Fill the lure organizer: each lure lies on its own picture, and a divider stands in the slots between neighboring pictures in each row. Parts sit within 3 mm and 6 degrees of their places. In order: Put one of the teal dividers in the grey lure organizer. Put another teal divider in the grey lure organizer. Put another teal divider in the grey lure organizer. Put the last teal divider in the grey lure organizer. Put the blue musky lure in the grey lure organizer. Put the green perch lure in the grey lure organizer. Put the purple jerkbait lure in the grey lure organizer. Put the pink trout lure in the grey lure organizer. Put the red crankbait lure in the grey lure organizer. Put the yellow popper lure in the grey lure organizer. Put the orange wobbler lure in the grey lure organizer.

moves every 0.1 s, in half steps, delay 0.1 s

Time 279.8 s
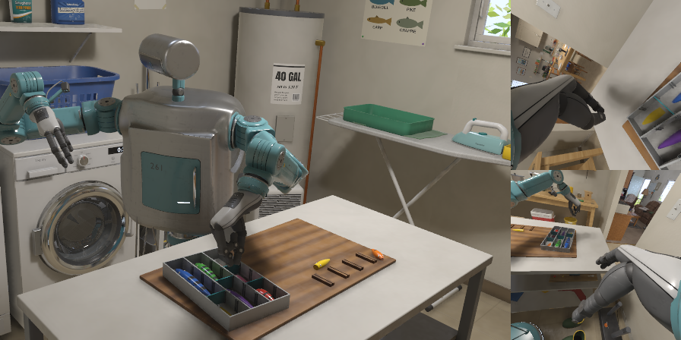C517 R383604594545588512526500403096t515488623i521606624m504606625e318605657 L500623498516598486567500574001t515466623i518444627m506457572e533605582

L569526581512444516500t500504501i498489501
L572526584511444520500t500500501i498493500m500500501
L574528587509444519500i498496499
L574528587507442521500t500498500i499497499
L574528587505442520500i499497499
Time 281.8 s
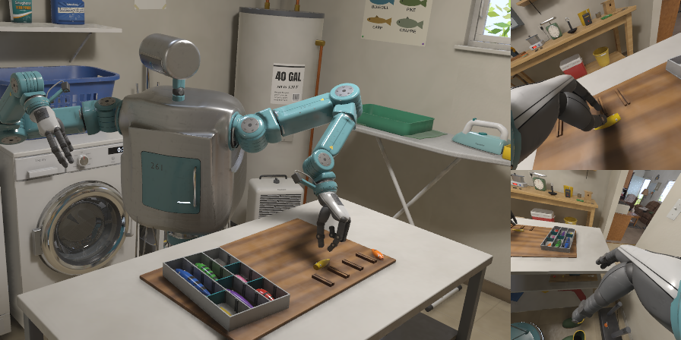C517 R383604594545588512526500403096t515488623i521606624m504606625e318605657 L557646569478594474425500566004t515467624i516440625m506456574e575567657

hold
L500510500t500497500i500502500
L500522500i500503499m500500499
L500526500t500499500i500501500m499500500
L498526499t500499500i500501500m499500500
L500524500t501496499i501504499m500500499
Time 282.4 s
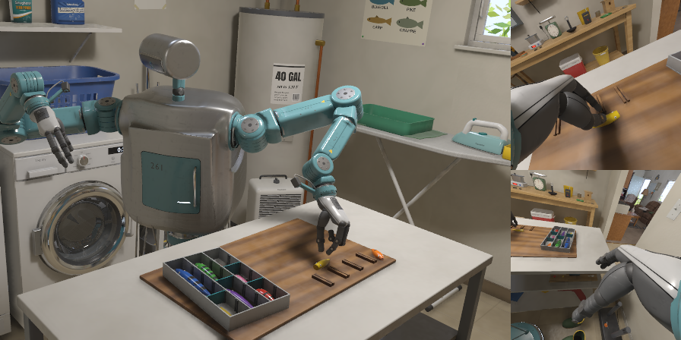C517 R383604594545588512526500403096t515488623i521606624m504606625e318605657 L557650569478594475425500566001t515465624i516442625m506456574e576570655

L500522500t500501500i500499500m501500500
L500520500t500497499i500502499m500500499
L501514498t500501501i500498501m500500501
L500508500t500498500i500501500
Lt501495499i501504499m500500498
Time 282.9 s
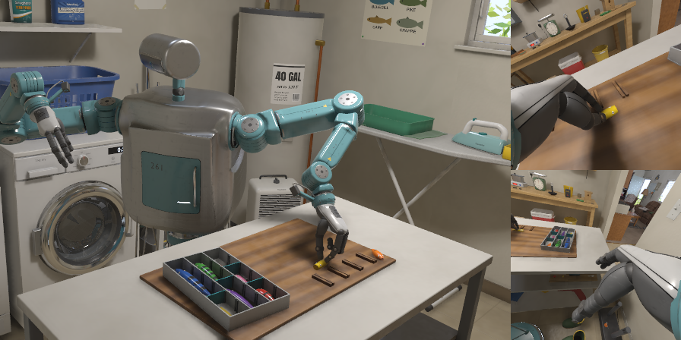C517 R383604594545588512526500403096t515488623i521606624m504606625e318605657 L557655569478594474425500566000t515463624i516443625m506456574e577573654

Lt501493498i501506498m500500497
Lt500496499i500504499
Lm500500497
Lm500500497
L500500500t500499500i500501500m500500497
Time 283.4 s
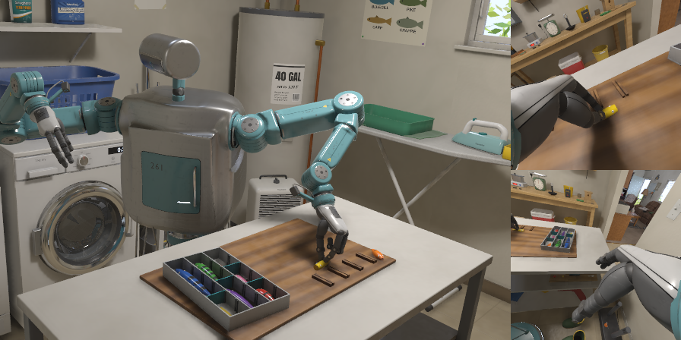C517 R383604594545588512526500403096t515488623i521606624m504606625e318605657 L556655569478594474425500566000t516460623i517446624m506456570e577573654

L500498500t500501500i500499500m500500497
Li500498500
Lt500502501i500498501m500501500
Lt499504501i499496501m500502505
Li499497501
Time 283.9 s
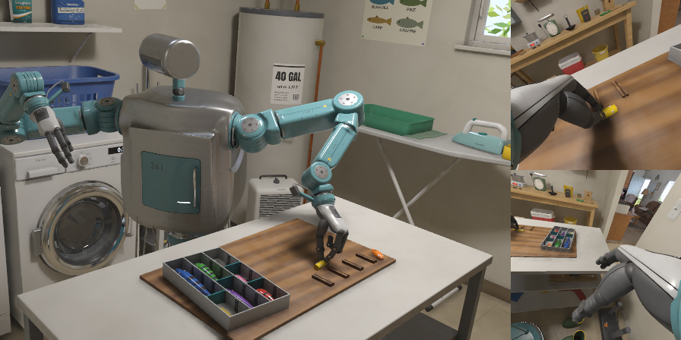C517 R383604594545588512526500403096t515488623i521606624m504606625e318605657 L556655569478594474425500566000t515462624i516444625m506457569e577573654

hold
Lt500501500m500500502
Lm500499502
hold
L500504500m500499501
L500506500499502502500
hold
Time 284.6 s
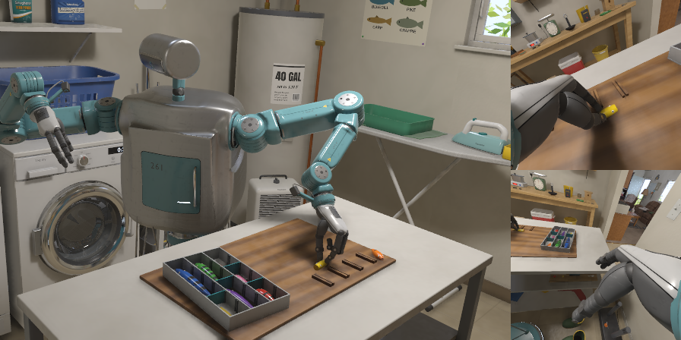C517 R383604594545588512526500403096t515488623i521606624m504606625e318605657 L556656569477594474425500566000t515464624i516442625m506457574e577573654

hold
hold
L500502500
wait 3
L495502495
L489502487
L486500484
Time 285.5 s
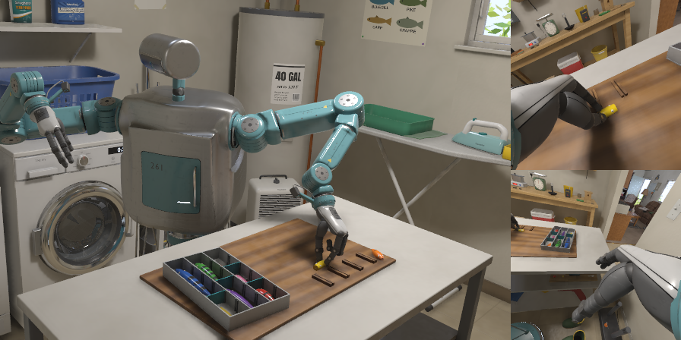C517 R383604595545588512526500403096t515488623i521606624m504606625e318605657 L555656568477594474425499566000t515464624i516442625m506457574e577574652

L488500484
L487502486i500499501
L489500487
L492496492
L497488497
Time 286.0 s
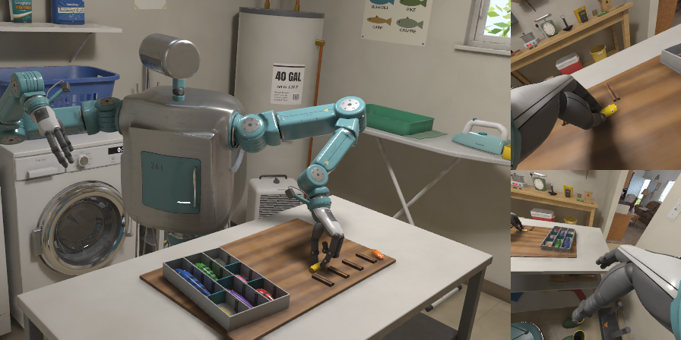C517 R383604594545588512526500403096t515488623i521606624m504606625e318605657 L552655565477594475425499567000t515464624i516441626m506457574e578576649

L500474500
L500462500i500501499
L500460500
L500466500
L500480500
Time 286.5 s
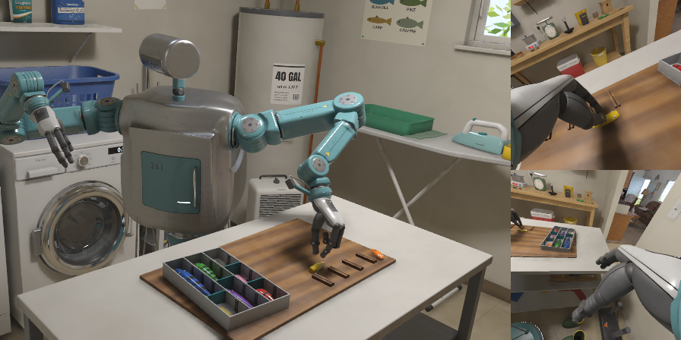C517 R383604594545588512526500403096t515488623i521606624m504606625e318605657 L552647565477594474425500566000t515464624i516442625m506457574e577572652

hold
hold
hold
L516498517492498506500t500506500i499493500
L532496534484498512500t500511500i499489500
L536500541481498516500
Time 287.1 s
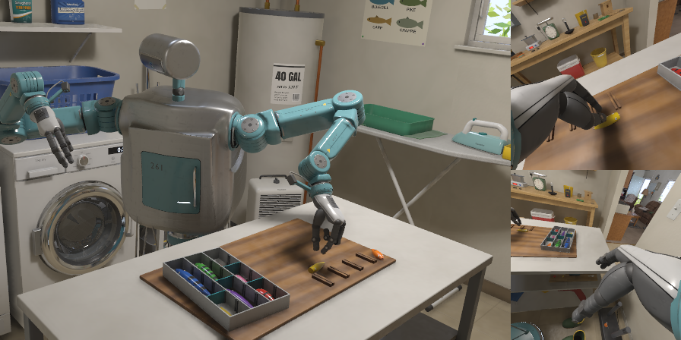C517 R383604594545588513526500403096t515488623i521606624m504606625e318605657 L555646567474592471425500566004t515467624i516440625m506457574e576570659

L531506538484498514500
L519506522491500510500
hold
hold
hold
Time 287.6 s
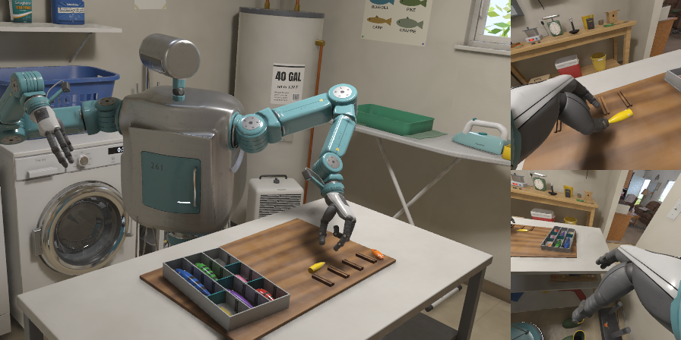C517 R383604594545588512526500403096t515488623i521606624m504606625e318605657 L559646573467586462425499566016t515475624i515432625m506457574e574570668

hold
L489512487
L478522475
L470530465
L470534465500498500500
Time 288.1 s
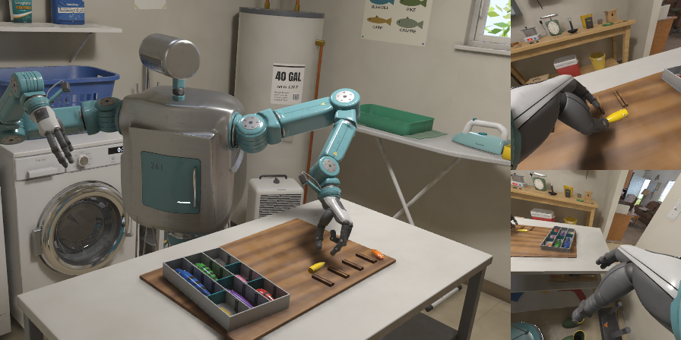C517 R383604594545588512526500403096t515488623i521606624m504606625e318605657 L556650568467586463425499566016t515475624i515432625m506457574e577575662

L475534470
L481532478
L489526489
L497518497
L500510500
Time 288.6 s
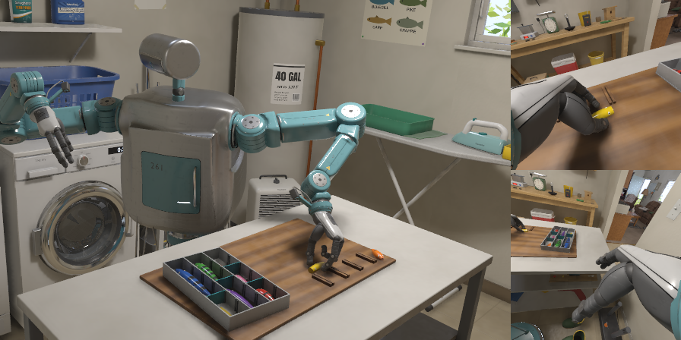C517 R383604594545588512526500403096t515488623i521606624m504606625e318605657 L552658563467586462424500565016t515475624i515432625m506457574e579582654

L500504500
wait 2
Lt500495500i500504500
hold
Li500504500
Lt499496500i500505500
Lt499496500i500505500
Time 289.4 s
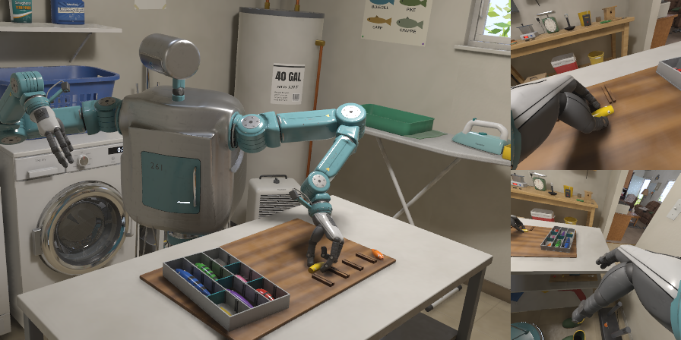C517 R383604595545588512526500403096t515488623i521606624m504606625e318605657 L552658563467586462424500565011t516471624i515434625m506457574e579582654

Li500505500
Lt499496500i500506500
Lt499499499i500502499
Lt500495498i501506498m500500499
Lm500500497
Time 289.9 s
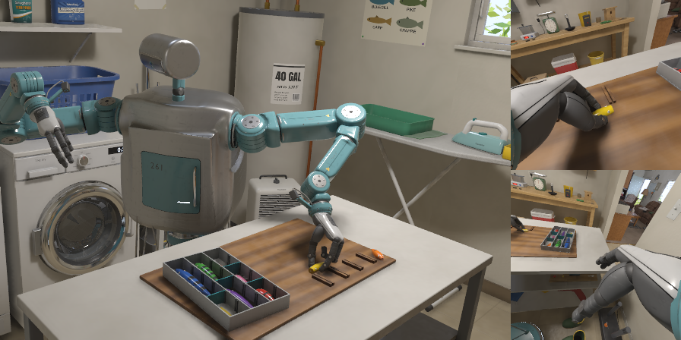C517 R383604595545588512526500403096t515488623i521606624m504606625e318605657 L552658563467586462424500565007t516469624i515438626m506457574e579582654

hold
Lm500500497
Lm500500497
hold
Lm500500497
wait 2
Lm500499498
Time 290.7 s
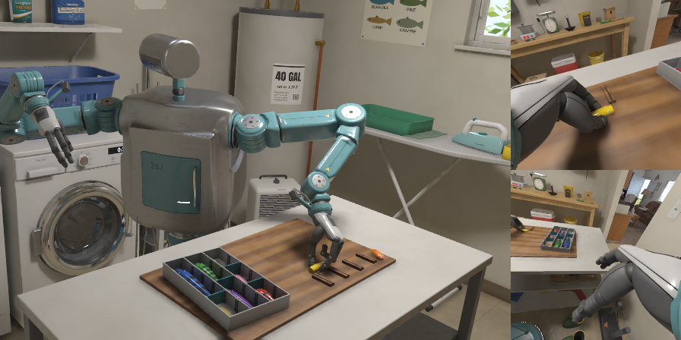C517 R383604595545588512526500403096t515488623i521606624m504606625e318605657 L551658563467586462424500565007t516469624i516439625m507456567e579582654

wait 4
L500500500
L500498500
L502482501
L501460502t500496500i500504499m500501501
L514446516500502500500
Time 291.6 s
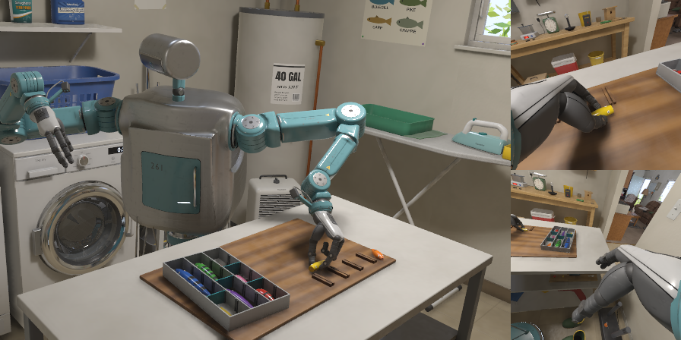C517 R383604594545588512526500403096t515488623i521606624m504606625e318605657 L552654563467586462424500565007t516469624i516439625m507456566e579580655

L533444538
L556458561500504500500m500500501
L572478578500504500500
L582494587500504500500
L585500590500506500500
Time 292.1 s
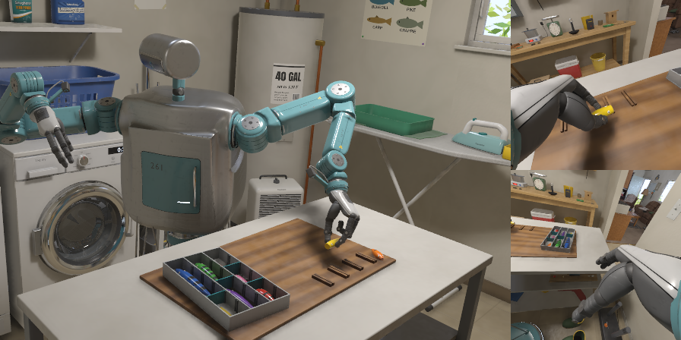C517 R383604594545588512526500403096t515488623i521606624m504606625e318605657 L567645580466586463426500567007t516469625i515439625m507456568e570565675

L585502590500506500500
L583502589500506500500
L573510580
L557526563502504501500t501495499i501505499
L537542539t501494499i501506499
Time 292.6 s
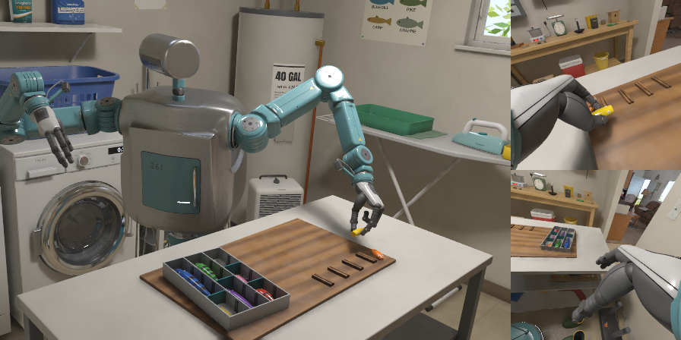C517 R383604595545588512526500403096t515488623i521606624m504606625e318605657 L587648601464586464429500570006t516469625i515438625m507456568e563559683

L517550515t501494498m500500499
L504546501
L498534499t500495499
L498520499t500496499i500505498
L500508500m500500501
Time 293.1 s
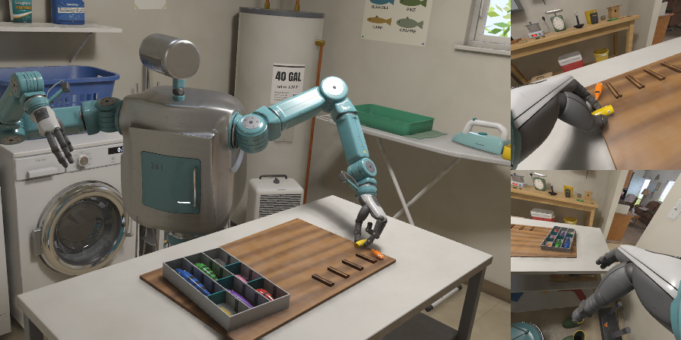C517 R383604594545588512526500403096t515488623i521606624m504606625e318605657 L589658603464586465429499571006t516469625i515439625m507456567e567568684

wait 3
L500502500t500498500i500502500
Lt499500500i500500501
Lt500501500i500499500
Lt500502500i500498500
Lt500502500i500497500
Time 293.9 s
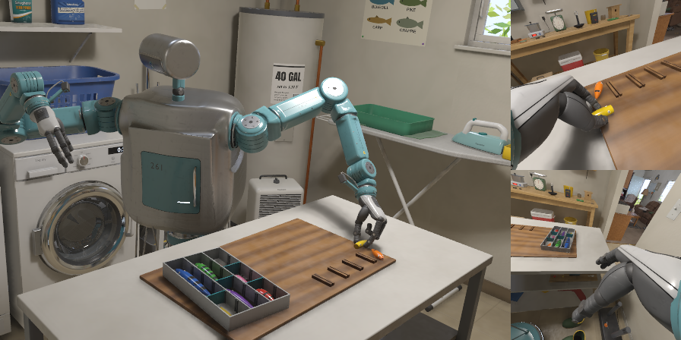C517 R383604595545588512526500403096t515488623i521606624m504606625e318605657 L589658603464587465429499571008t516470625i516438626m507456568e567568684

Lt500503500i500496500
Lt500504500i500496500
Lt499504500i499496500
Lt499504500i499496500
hold
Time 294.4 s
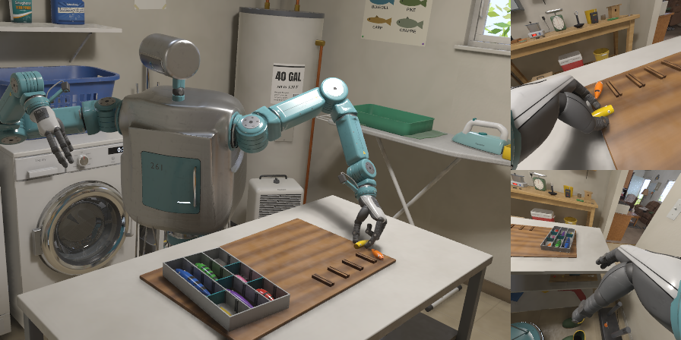C517 R383604594545588512526500403096t515488623i521606624m504606625e318605657 L589658603464587465429499571013t516474625i515435625m507456568e567568684

L503500503503500497500t499503500
L510496509509500490500
L517494515517500482500
L519494520523500477500t499498500m499500507
L518500519522500479500t500493499i501505499m499500505
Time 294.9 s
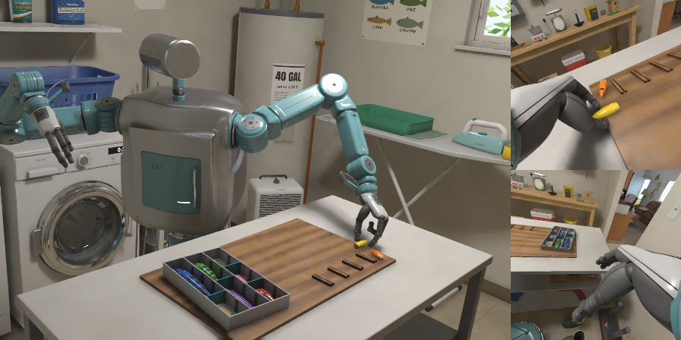C517 R383604594545588512526500403096t515488623i521606624m504606625e318605657 L592657607474593475429500571017t515476625i515432625m507456569e566562682

L513506514514500485500t500497500i500501500m500500505
L507510506508500492500t500496499i500504499
Lt500501500i500499500
hold
Li500498501
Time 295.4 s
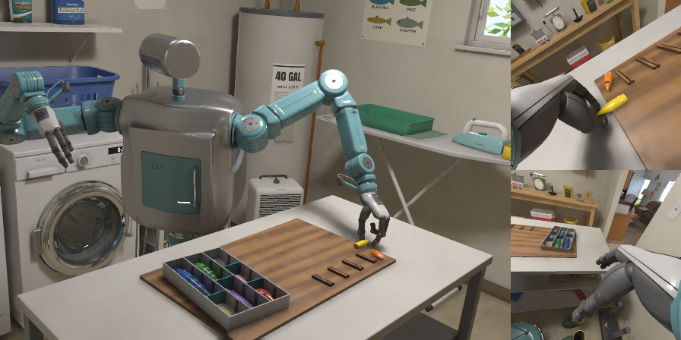C517 R383604594545588512526500403096t515488623i521606624m504606625e318605657 L594659609481597482429499571013t515473624i515433626m507457574e566560680

hold
Lt500498500i500501500
Lt500496500i500505500
L502500501
Lt500496500i500505500
L500500500500502500500i500505500
Lt499497500i500505500
Lt499497500i500505500
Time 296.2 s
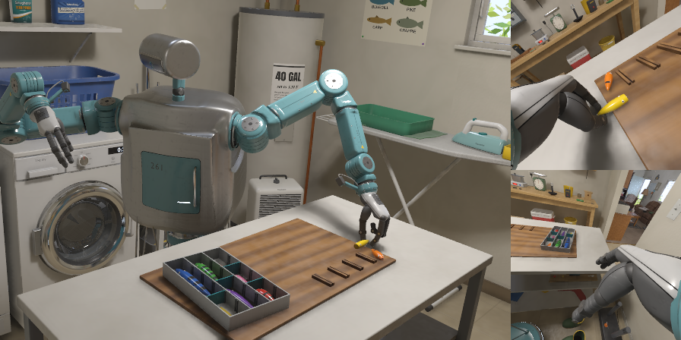C517 R383604594545588512526500403096t515488623i521606624m504606625e318605657 L594659609481597482430499571004t515467624i516440626m507457574e566560680

Lt500497500i501506500
Lt500496500i501506500
Lt500496500i501506499
Lt500498499i500504498
Lt501494498i501507497m500500498
